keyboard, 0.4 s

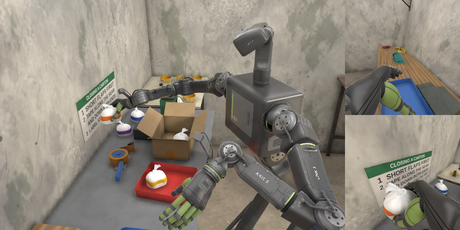R -364 675 1380, -68 72 -15, -37 -15 92, 66, tips 13 9 125, 21 89 126, 4 89 126, -13 87 121, -27 85 109. L -40 592 616, -74 67 8, 23 13 96, 96, tips 15 12 123, 21 -106 124, 4 -106 125, -13 -107 122, -28 -104 102. Base. Camera 959, -2 45 89, 100 5 0

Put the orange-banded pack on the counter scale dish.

R> d1 s1 x18 thumb 0 2 -1 index 0 -3 0 middle 0 -2 0 ring 0 -4 0 little 0 -2 0
